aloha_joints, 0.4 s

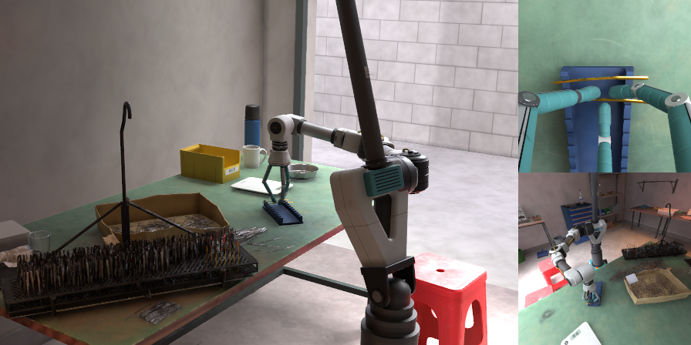R joints 104 39 -76 59 -99 98 -16, 758 -280 33, 0 0 -100, -82 -57 0, 12, tips 0 -13 200, 11 6 200, -11 6 199. Torso joints 135. Base. Camera -1056 1460 843, 71 -65 -27, -67 -74 1
[1.815, 0.686, -1.329, 1.025, -1.723, 1.707, -0.285, 0.07, 0.000, -0.013, 0.200, 0.011, 0.006, 0.200, -0.011, 0.006, 0.199, 0.135, 0.000, 0.000, 0.000]

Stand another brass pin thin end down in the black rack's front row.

[1.784, 0.804, -1.262, 1.142, -1.657, 1.630, -0.367, 0.07, 0.000, -0.012, 0.200, 0.011, 0.006, 0.200, -0.011, 0.006, 0.199, 0.135, 0.000, 0.000, 0.000]
